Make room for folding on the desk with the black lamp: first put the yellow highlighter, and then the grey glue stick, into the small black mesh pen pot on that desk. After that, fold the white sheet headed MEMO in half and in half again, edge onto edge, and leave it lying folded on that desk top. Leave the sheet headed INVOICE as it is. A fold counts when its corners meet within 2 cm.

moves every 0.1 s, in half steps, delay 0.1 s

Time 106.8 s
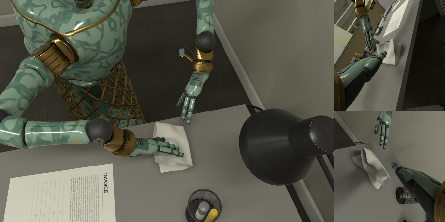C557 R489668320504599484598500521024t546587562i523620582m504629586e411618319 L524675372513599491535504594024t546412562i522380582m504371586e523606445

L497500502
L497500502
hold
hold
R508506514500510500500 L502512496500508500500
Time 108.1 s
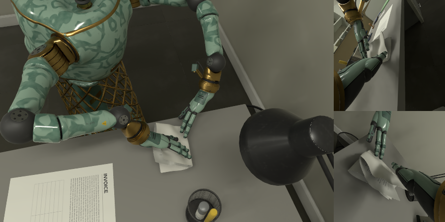C557 R496682330499599484600500493024t546587562i523620582m503629586e425616318 L527688366513599491557500582024t546412562i522380582m504371586e525623437

R502540503 L499520506
R502532503 L500520503
R501526502 L500520503
R501524502 L500518503m500503504
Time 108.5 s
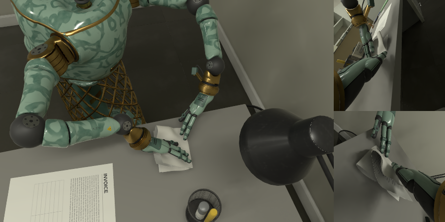C557 R496690330499599484600500493025t546587562i523620582m503629586e428621318 L528692366512599489557502582027t546412562i522377578m503368582e525627436

R500522500m501499501 Li501503504m501505506
R499518498 Li501505506m502506507
Rm502496505 Li502506507m502507508
R500512500499502506500i501497504m502495506 Li502506507m502507509
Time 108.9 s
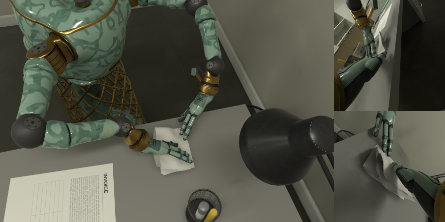C557 R496692330502599484600497493028t546587562i522623578m502632581e428623318 L527692366512599487557504582027t546412562i521377577m502368581e525628436

R500512500i501496505m503494507 Li502506508m503508509
Rm503493508 Li502507508m503508510
Ri501495506m503492508 L500512503i502507508m503509510
Rm503492509 Lm503509510
Rt501500501i501495506m503492509 Li502508508
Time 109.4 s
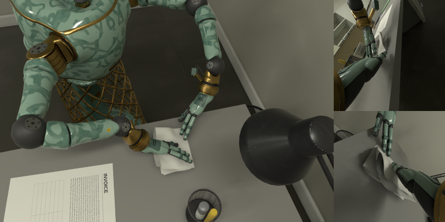C557 R497692330503599484600496493027t546587562i522622579m503631582e428624318 L527692366511598487557504582026t546412562i522378579m503369583e525629436

Ri501494506m503492509 Li502508508m503510510
Ri501494506m503491510
Ri501494507 Li502508508m503510510
Ri501494507m503490510 Lm503510510
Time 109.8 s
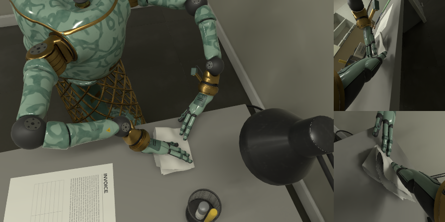C557 R497692330503599484600495493026t547587563i523622580m504631583e428624318 L527692365511598487557505582025t546412562i522379580m503370584e525628437

Rt499500500m502490511 Li502508509m504511511
Ri501494507
Ri501493507m502489511 Li503508509
Lm504511511
hold
Li502507507m503511511
R494516499501500512500i500494506m502489511 Li502507507m503512511
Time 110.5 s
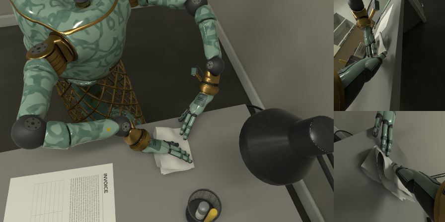C557 R497691330504599483600495493025t546587563i523620581m504629585e428624318 L527692365511598486556505582025t546412562i523379581m504370585e525628437

Li502508507
Li502509508m503512511
Li502509508
Lm503512511
Rm502488512
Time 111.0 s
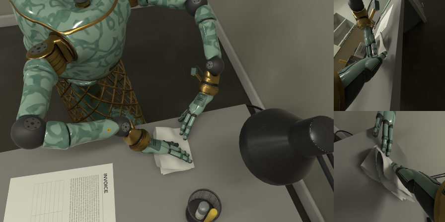C557 R497691330504599483600495493025t546587563i523620581m504630585e428624318 L527691365511598486556505582024t546412562i523380581m504371585e525628437

Lm503511511
hold
Rm502487512
Lm503512512
Li502508508
Ri500494506
hold
Rm503487512 L504518505511502495500
hold
Ri500495506
L501518504i501508508
hold
Rm503487512
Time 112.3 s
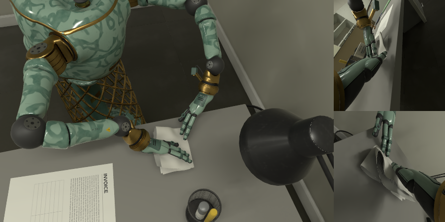C557 R497691330504599483600495493025t546587563i523620582m504629585e428624318 L527691366511598486556505582024t546412562i523380581m504371586e525628437

hold
Ri499495505m503487513 Lm503513511
hold
Li501507508
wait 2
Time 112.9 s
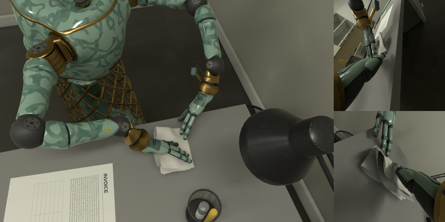C557 R497691330504599483600495493025t546587563i522620582m503629586e428624318 L527691366511598486557505582024t546412562i522380582m504372586e525628437

Ri500496504m503487512 Li502507507
hold
Lm503511510
Rm503486511 L502518503i502507506
hold
Ri500496503
Ri500497503
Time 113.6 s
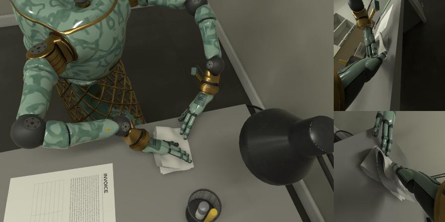C557 R497691330504599483600495493024t546587563i522620582m503628585e428624318 L527691366511598486557505582024t546412562i522380582m504372586e525628437

hold
Rm503486513
Li502506506m503510510
Rm504486513
Ri500497503m504487513
hold
Ri500498503 Li502506507
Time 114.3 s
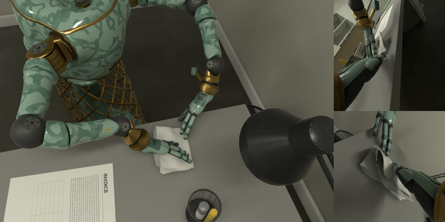C557 R497691330504599483600495493025t546587563i522620582m503629585e428624318 L527691366511598486556505582024t546412562i522380581m504372586e525628437

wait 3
Ri500498502 Lm502510510
Rm504486512 Li502506506
hold
Lm502509509
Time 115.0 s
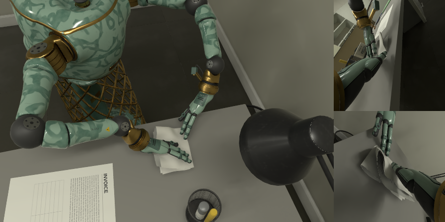C557 R497691330504599483600495493025t546587563i522620582m504629586e428624318 L527691366511598486557505582024t546412562i522379582m504372586e525628437

hold
Ri500499501 Lm502509508
Lm502508508
hold
Rm504486513 Lm502509508
Li502507506
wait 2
Ri500499501 Lm502510509
hold
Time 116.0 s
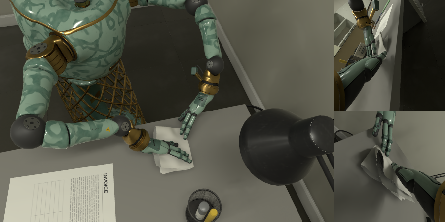C557 R497691330504599483600495493025t546587563i523620581m504629585e428624318 L527691366511598487557505582024t546412562i522380581m504372586e525628437

Lm502510510
R497512500 L502514503
R497494500m503485514 L502494503
R497472500 L502470503m502509509
R497454502 L501446504i502504505m502506506
R492442503i500501499m499493505 L497432510i500499500m500499500
